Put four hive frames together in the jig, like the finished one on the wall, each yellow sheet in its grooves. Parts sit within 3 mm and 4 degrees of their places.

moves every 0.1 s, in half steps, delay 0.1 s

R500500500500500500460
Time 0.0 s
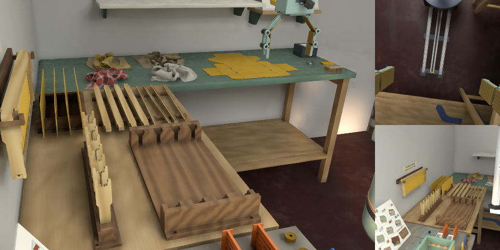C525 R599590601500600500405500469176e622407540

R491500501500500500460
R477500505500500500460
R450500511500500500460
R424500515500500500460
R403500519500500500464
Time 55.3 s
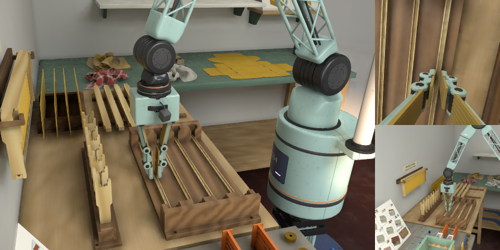C525 R481645480500600501405500469010e532457507

hold
R500500500
R500486500
R498470499
R491446495
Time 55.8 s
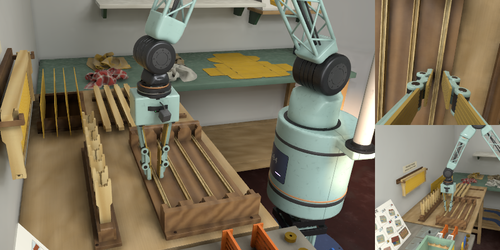C525 R481644480500600501405500469022e532457508

R484426491
R469412484
R459410478500500500525
R445414470
R438420465
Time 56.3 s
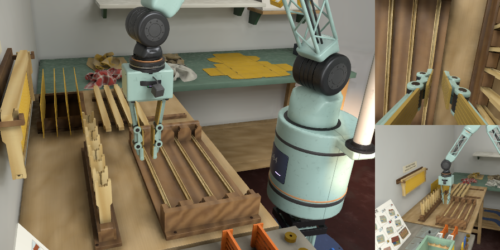C525 R475625477499600500405499469023e542450513

R428428462501500498500
R425434459
R421440458
R422450456
R430468463
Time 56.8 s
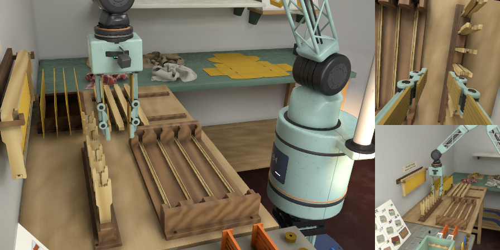C525 R457606468501600501405501469047e540451512

R445488470
R466508481
R483520488
R495518496
hold
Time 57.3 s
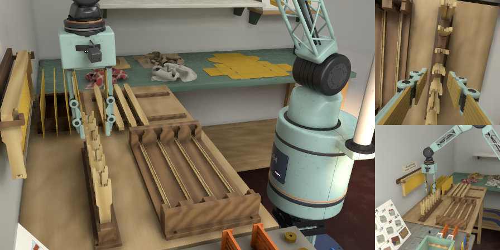C525 R445603462501600501405501469047e532457508

R500500500497500501500
hold
hold
R500512500
R500522500
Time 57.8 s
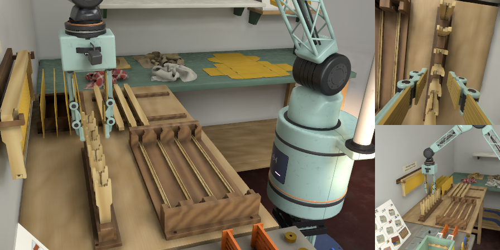C525 R444604461500600500405500469047e532457509

R500538500
R500542500
R498540499
R500530500
R500516500
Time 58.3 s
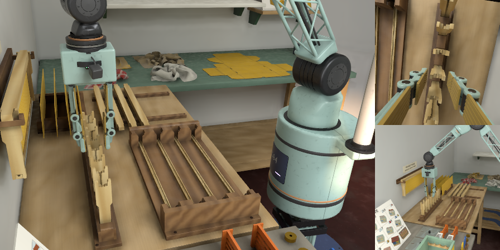C525 R444613461501600500405501469047e529460507

R500508500499500502460
R500504500499500502460
R500502500500500500460
R500500500500500500460
R500500500500500500490
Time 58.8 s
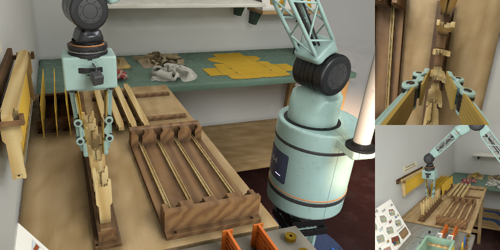C525 R444616461500600500405500469034e528461506

R500500500500500500490
R498500499500500500490
R500500500
hold
hold
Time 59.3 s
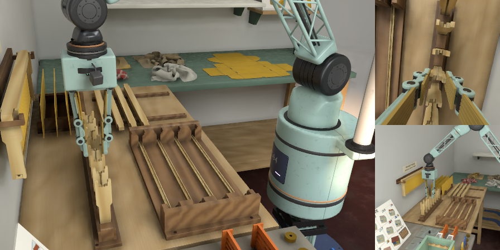C525 R444616461500600500405500469033e528461506

hold
R500486500
R500472500
R500450500
R502442501
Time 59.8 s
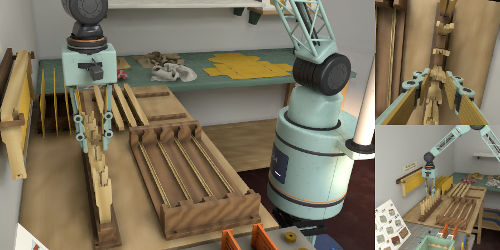C525 R444612461500600500405500469033e529459507

R509444511
R521456528
R536466551
R553468571
R562474583
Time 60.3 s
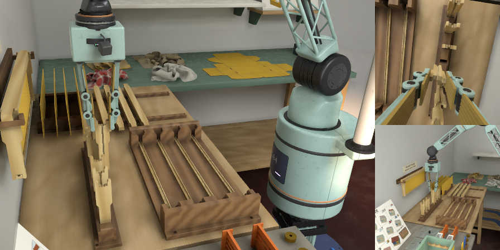C525 R450600469499600499405499469033e538452513

R565480586
R564486588
R566488590
R566490588
R566492588
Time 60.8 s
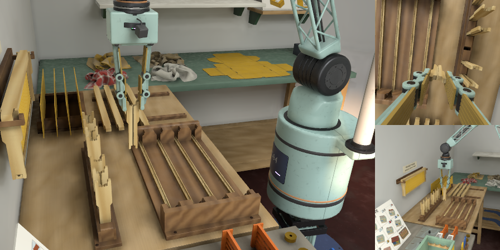C525 R467595491498600498405498470033e554441527

R566492588
R564494590
R564494590
R564496590
R566498588
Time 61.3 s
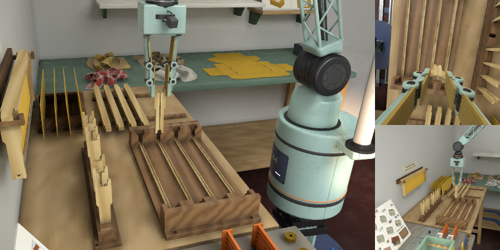C525 R485594514499600498405498469033e571433540

R566500588
R566502590
R564504590
R560510582
R553516571
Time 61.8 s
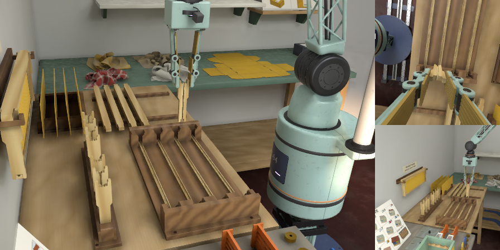C525 R502594536499600498405498469033e587429549

R537522550
R521522528
R505516510
hold
hold
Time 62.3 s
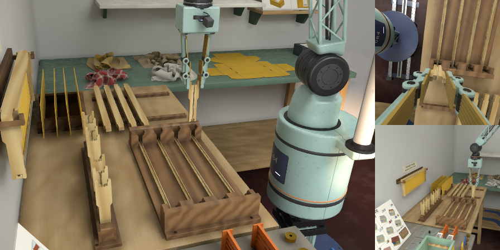C525 R509598545500600500405500470033e591428552

hold
R500510500
R500522500
R500532500
R500536500
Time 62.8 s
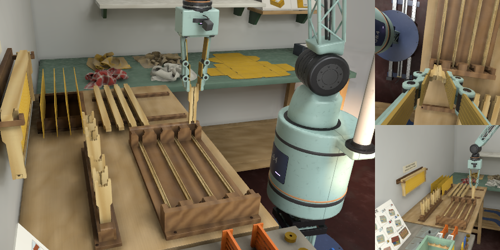C525 R509601545500600500405500469033e588429551

R500544500
R500550500
R500546500
R500534500
R500520500
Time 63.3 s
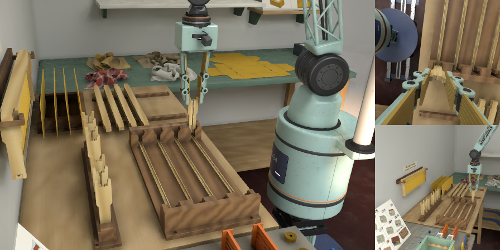C525 R509613545500600500405500469033e577431550

R500512500
R500506500
R500504500
hold
hold
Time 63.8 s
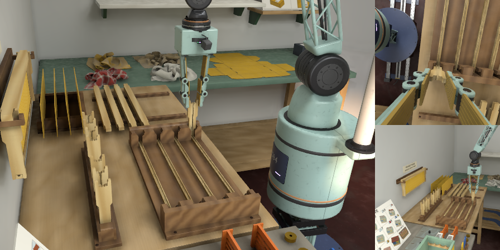C525 R509615545500600500405500469033e574432550

hold
R500504500499500502510
R500502500
hold
R500498500
R500484500
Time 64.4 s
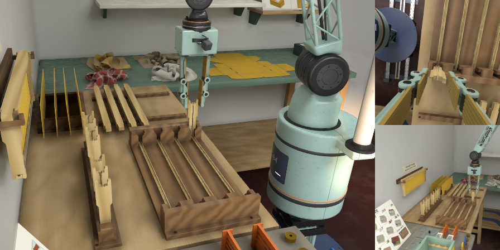C525 R509615545500600500405500469044e574432550

R500470500
R500450500
R499440497
R482442492
R461454485501500498503
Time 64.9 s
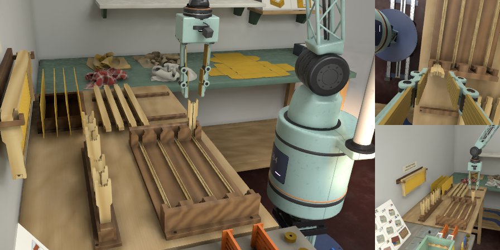C525 R509604545499600500405499469044e584429551

R429468473
R409476462
R394486458
R392492457
R392494457
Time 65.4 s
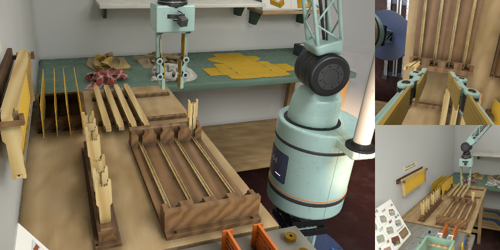C525 R488597537501600501405501469047e575431548

R391498459
R391500459
R392502457
R392504457
R392506457
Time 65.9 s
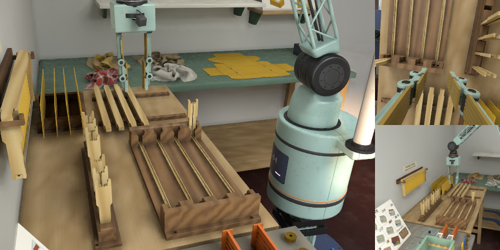C525 R460596527502600501405502469047e553439543

R392512457
R394514458
R399524461
R412532466
R442534477
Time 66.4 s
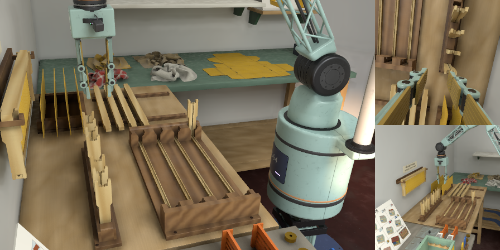C525 R433599517502600501405502469047e532451537

R470530488
R490518497
hold
hold
R500500500
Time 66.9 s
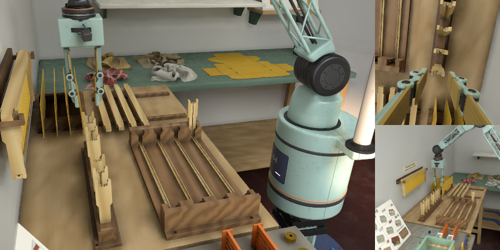C525 R427604515500600500405500469047e524456535

R500504500
R500512500
R500522500
R498536499
R500544500
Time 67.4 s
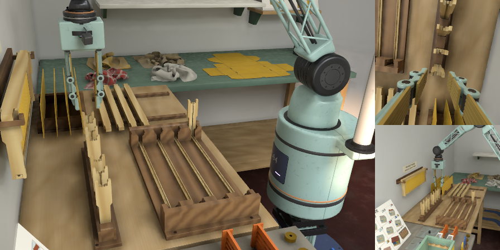C525 R427608515500600500405500469047e524456534

R500540500
R500528500
R500516500
R500510500500500500460
R500504500500500500460
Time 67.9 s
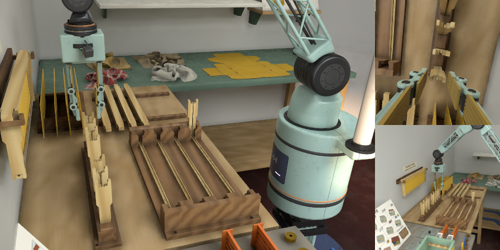C525 R427616515500600500405500469047e519459534

R500502500500500500460
R500502500500500500460
R500502500500500500465
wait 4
R500488500
R500472500
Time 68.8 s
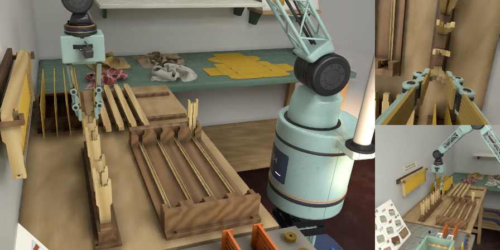C525 R427616515500600500405500469033e519460534

R500450500
R502438501
R517438505
R536448513
R561460526
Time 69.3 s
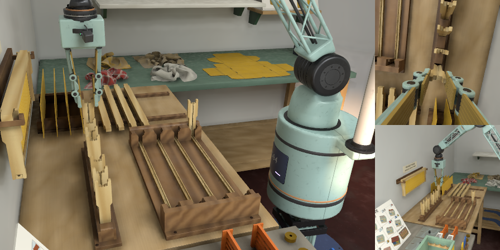C525 R429604515500600500405500469033e526455535

R583464535
R597472539
R600480541
R600486542
R602488543
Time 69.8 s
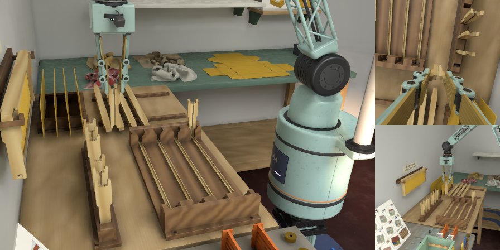C525 R450596523498600499405498469033e546442541

R602490541
R604492542
R602496541
R602502541
R595510539
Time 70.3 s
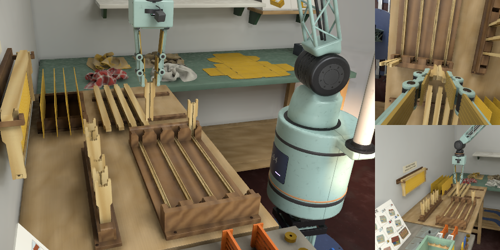C525 R476593534498600499405498469033e568433547

R581516534
R553522523
R528524511
R509516505
R502506501
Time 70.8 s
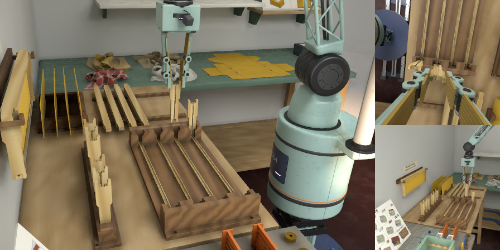C525 R494597540499600499405499470033e579430550

hold
hold
R500512500
R500524500
R498534499
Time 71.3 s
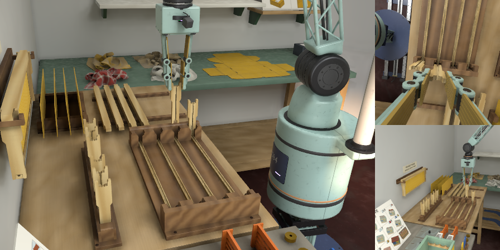C525 R494599540500600500405500469033e577431549

R500534500
R500542500
R502548501
R500546500
R500534500
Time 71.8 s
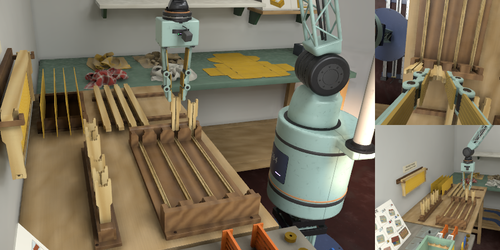C525 R494610540500600500405500469033e568433548

R500522500
R502510501
R500504500
R500504500
hold
